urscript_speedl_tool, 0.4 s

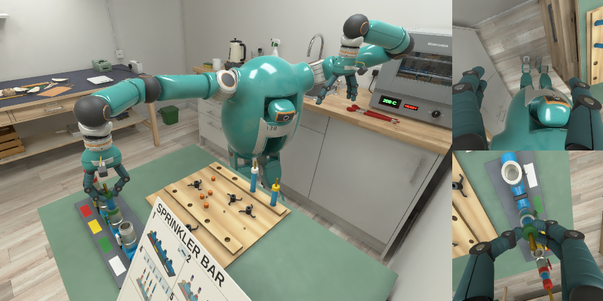R -310 455 492, -6 100 -6, -87 -8 -48, 13, tips 0 -14 143, 12 15 145, -12 17 145. L 407 306 850, -1 100 0, -93 -1 -36, 126, tips 0 75 145, 12 -74 147, -12 -74 147. Base. Camera 635, 1 53 84, 100 -2 0

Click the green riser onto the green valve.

speedl(in_tool([0.001, 0.003, -0.045, 0.00, 0.00, 0.00]), a=5) # right
rq_move(255) # right
set_thumb([0.000, 0.000, 0.000]) # right
set_index([0.000, 0.000, 0.000]) # right
set_middle([0.000, 0.000, 0.000]) # right
speedl(in_tool([0.000, 0.000, 0.000, 0.00, 0.00, 0.00]), a=5) # left
rq_move(0) # left
set_thumb([0.000, 0.000, 0.000]) # left
set_index([0.000, 0.000, 0.000]) # left
set_middle([0.000, 0.000, 0.000]) # left
set_base([0.000, 0.000, 0.000])
